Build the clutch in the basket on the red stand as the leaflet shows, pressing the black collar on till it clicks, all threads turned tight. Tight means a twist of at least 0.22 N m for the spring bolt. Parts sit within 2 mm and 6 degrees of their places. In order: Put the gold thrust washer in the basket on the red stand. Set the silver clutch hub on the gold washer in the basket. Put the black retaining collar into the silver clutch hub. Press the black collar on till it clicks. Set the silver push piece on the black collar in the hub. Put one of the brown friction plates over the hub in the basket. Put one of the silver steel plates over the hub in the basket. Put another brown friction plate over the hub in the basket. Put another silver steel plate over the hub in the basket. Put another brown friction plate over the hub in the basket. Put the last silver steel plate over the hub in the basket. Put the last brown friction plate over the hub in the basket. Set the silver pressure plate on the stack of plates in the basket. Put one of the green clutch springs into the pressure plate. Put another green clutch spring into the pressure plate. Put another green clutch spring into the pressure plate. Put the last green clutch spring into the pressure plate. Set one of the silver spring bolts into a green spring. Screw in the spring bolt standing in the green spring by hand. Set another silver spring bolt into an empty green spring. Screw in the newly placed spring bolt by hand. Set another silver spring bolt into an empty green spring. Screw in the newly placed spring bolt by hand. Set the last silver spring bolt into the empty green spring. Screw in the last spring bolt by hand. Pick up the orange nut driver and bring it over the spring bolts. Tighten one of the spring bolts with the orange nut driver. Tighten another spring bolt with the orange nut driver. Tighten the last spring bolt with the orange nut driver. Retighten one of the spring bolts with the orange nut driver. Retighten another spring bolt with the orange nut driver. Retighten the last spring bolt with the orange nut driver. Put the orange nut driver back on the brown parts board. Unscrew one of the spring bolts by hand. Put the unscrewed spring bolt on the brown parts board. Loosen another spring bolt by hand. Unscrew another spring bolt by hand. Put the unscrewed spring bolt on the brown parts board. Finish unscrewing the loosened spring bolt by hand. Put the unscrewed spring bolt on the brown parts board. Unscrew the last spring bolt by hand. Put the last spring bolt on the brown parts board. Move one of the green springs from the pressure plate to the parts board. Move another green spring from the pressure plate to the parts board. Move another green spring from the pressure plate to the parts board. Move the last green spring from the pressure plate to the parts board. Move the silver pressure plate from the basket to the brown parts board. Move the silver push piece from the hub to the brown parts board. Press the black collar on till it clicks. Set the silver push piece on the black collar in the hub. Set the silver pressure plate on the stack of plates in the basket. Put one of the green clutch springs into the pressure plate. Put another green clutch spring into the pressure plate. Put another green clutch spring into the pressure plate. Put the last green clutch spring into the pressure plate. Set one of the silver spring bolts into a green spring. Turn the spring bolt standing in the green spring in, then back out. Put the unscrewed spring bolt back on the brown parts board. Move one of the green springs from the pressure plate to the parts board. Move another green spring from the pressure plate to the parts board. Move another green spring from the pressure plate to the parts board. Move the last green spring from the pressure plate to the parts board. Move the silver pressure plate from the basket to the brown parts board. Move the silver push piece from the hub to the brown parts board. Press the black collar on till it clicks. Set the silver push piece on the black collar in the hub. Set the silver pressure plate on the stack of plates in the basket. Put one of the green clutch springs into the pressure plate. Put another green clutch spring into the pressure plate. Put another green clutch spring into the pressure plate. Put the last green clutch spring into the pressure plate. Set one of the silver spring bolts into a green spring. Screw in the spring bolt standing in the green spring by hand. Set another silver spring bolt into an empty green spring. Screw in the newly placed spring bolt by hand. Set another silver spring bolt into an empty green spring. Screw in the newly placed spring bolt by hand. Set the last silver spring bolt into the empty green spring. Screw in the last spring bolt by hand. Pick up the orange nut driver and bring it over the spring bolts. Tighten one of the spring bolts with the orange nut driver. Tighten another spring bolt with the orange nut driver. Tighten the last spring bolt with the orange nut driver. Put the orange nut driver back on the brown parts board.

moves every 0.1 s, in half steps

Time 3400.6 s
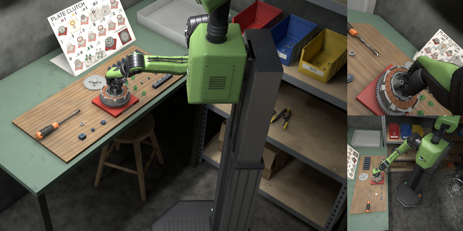C543 R450839657497600505416495554000t512537623i516556625m507544565r490542558e542805662

R500508504t505519493i504480491m500501498
R500502502500504498500t504515495i503485494m500500499
Rt501505498i500494498
Rt499499500i499501500m500499501
R502504502t500498500i499503500
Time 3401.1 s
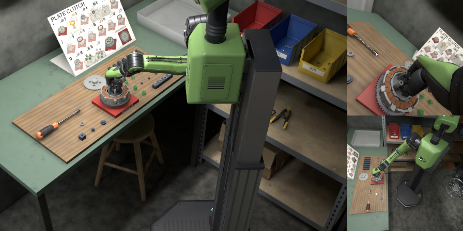C543 R450839657499600505417496556000t512535623i517556625m507544564r490543557e542805662

Rt500497500i499504500m500500501
Ri499503500
hold
Rt499498500i499502500
R500500500500500500500t499498500
hold
Rt499498500
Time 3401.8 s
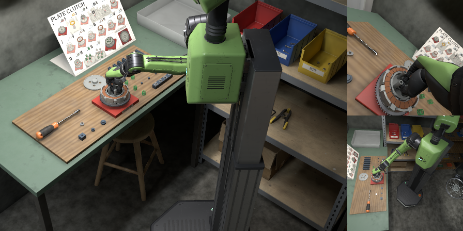C543 R451839657499600505417496556005t513532623i515561625m507544565r490543557e542805662

R500494500500502500500
R500484500500504500500t498498500i500499500
R498474498500506500500
R500468500500508500500
R500462500500510500500
